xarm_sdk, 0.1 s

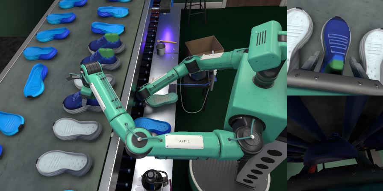R 826 -22 711, 79 23 -56, -28 96 0, 90. L 814 235 1111, 41 11 -91, 29 -96 1, 82. Base. Camera 214 690 1920, 32 -53 -78, -92 -39 -11
right.set_servo_cartesian([825.5, -22.0, 711.3, -180.0, 55.9, -163.7])
right.set_gripper_position(692)
left.set_servo_cartesian([814.4, 235.1, 1111.3, 179.2, -24.9, 17.3])
left.set_gripper_position(631)
base.move(0.0, 0.0, 0.0)

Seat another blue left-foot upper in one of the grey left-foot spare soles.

right.set_servo_cartesian([808.5, -24.8, 749.8, -179.3, 69.4, -162.6])
right.set_gripper_position(616)
left.set_servo_cartesian([803.9, 232.2, 1134.2, 179.4, -25.7, 17.0])
base.move(0.1, -0.1, 0.0)
